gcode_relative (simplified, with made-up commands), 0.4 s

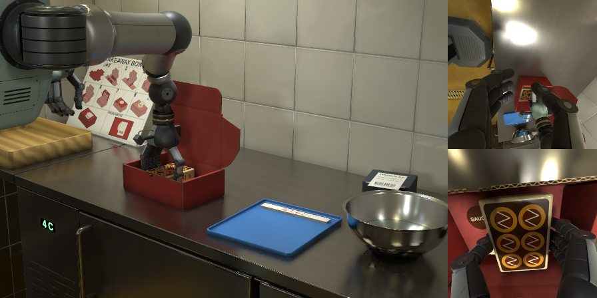R 588 26 44, 0 -1 -100, 4 100 -1, 85, tips 0 -55 145, 23 47 147, 0 47 147, -23 48 147. L 458 255 223, 22 -19 -96, 98 9 20, 29, tips 0 24 145, 23 -22 147, 0 -23 146, -23 -23 146. Base. Camera -647 -1257 632, 73 63 -28, 65 -76 0

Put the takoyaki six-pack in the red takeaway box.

T1 G91 G1 X0.4 Y0.4 Z-15.8 A0.0 B0.0 C0.0 S69.9
T2 G91 G1 X0.0 Y0.0 Z0.0 A0.0 B0.0 C0.0 S29.5
